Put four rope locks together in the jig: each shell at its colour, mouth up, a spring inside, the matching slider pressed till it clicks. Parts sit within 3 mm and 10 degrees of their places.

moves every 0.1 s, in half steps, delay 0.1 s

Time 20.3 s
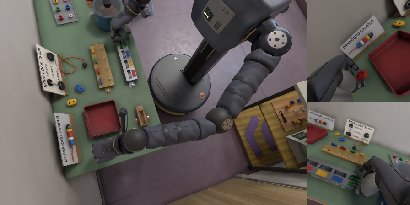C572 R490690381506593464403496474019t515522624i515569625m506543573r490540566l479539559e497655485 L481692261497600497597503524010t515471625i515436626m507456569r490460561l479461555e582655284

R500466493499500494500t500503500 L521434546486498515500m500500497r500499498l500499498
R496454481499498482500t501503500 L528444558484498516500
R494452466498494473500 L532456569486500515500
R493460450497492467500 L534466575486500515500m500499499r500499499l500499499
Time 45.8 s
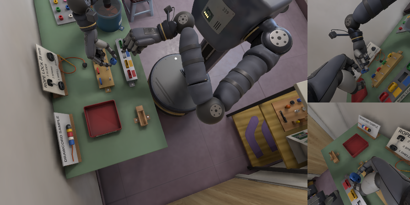C572 R486668346578561487453545424010t515530624i515566626m507545564r490542557l478541552e484652445 L501656349455583468588547498015t515474624i516432625m506456574r490460566l478461559e573644289

R524492490499500491500 L498484489492506510500
R510496494500500496500
R502500499 L499500498
hold
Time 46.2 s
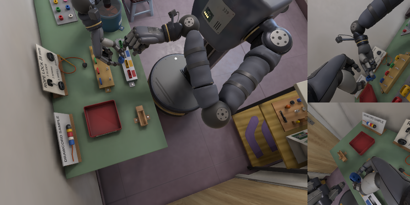C572 R491666345582556487455548425010t515530624i515566626m507545564r490542557l478541552e484653444 L501653347449579466585552492015t515474624i516432625m506456574r490460566l479461559e574643287

R500500500
L497506499t501498500i500503500e500496500
L490518499t501493499i501507499m500500498r500499498l500499498
L483528499t500498500i500502500m500500501r500499500l501500500
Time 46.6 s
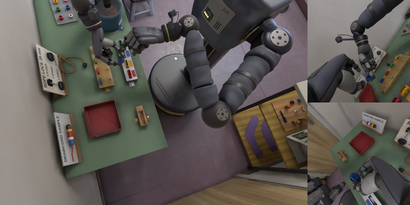C572 R491666345582556487455548425010t515530624i515566626m507545564r490542557l478541552e484653444 L501653347449579466585552492015t515474624i516432625m506456574r490460566l478461559e574643287

L477538497498498501500t500501500i499499500m500500501r500500501
L475538494l500500501
L480530491
L489520493
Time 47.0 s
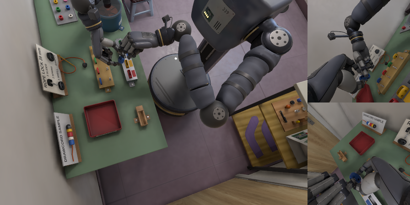C572 R491666345582556487455548425010t515530624i515566626m507545564r490542557l478541552e484653444 L496661347449578465585552493012t515472624i515434625m506456574r490460566l479461559e574647288

hold
hold
hold
hold
hold
